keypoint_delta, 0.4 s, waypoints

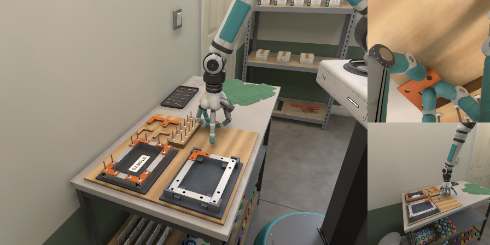R 96 530 890, 0 100 0, -91 0 41, 18, tips 0 -18 132, 101 -33 139, 9 14 132, -9 14 132, -101 -33 138. Base. Camera 560, -1 50 87, 100 3 0

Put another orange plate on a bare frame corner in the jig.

R490438476490500512513500489t500505496i497501501m500496498r501497498l510503506 B500500500
